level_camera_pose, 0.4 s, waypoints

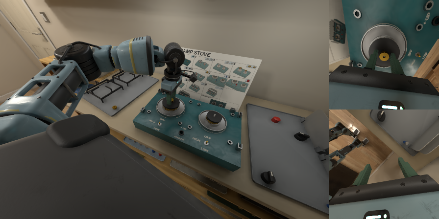R 423 253 -38, -1 100 0, 89 1 45, 76. L 33 355 410, 0 100 0, -49 0 -87, 34. Base. Head 34 46. Camera 472, 0 72 69, 100 0 0
R606563241499600500589501545076 L508589353500600500451500413034 B500500500 E500500

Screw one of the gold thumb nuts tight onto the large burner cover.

L508589352500600500453500412014
